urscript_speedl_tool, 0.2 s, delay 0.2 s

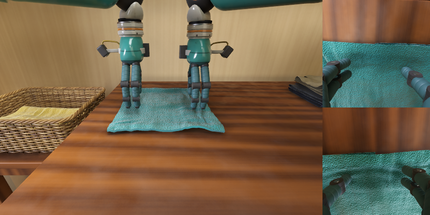R 93 141 397, 2 100 1, 0 1 -100, 88, tips 0 -53 146, 12 52 147, -12 52 147. L -71 137 396, 1 100 1, 1 -1 100, 88, tips 0 53 146, 12 -52 147, -12 -52 147. Base. Head 0 24. Camera 957, 0 41 91, 100 0 0

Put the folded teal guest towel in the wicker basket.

speedl(in_tool([-0.002, 0.002, 0.021, 0.00, 0.00, 0.00]), a=5) # right
rq_move(78) # right
set_thumb([0.000, 0.000, 0.000]) # right
set_index([0.000, 0.000, 0.000]) # right
set_middle([0.000, 0.000, 0.000]) # right
speedl(in_tool([-0.001, -0.003, 0.021, 0.00, 0.00, 0.00]), a=5) # left
rq_move(77) # left
set_thumb([0.000, 0.000, 0.000]) # left
set_index([0.000, 0.000, 0.000]) # left
set_middle([0.000, 0.000, 0.000]) # left
set_base([0.000, 0.000, 0.00])
set_head([0.00, 0.00])
